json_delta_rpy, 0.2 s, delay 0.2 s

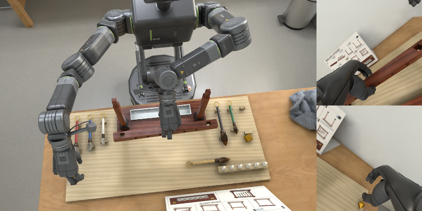R 743 -374 230, 0 0 -100, 100 0 0, 34, tips 15 22 125, 24 71 125, 7 71 125, -10 40 65, -21 39 59. L 619 -56 181, 10 1 -99, -99 -2 -10, 24, tips 15 -26 124, 23 -66 125, 6 -66 125, -10 -41 57, -22 -40 51. Base. Camera 919 -103 1090, -41 3 -91, 11 99 -2

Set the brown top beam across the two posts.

{"left": {"position": {"x": -16.2, "y": 0.8, "z": 51.2}, "rotation": {"roll": 0.2, "pitch": -0.1, "yaw": -0.5}, "grip": 0.10}}
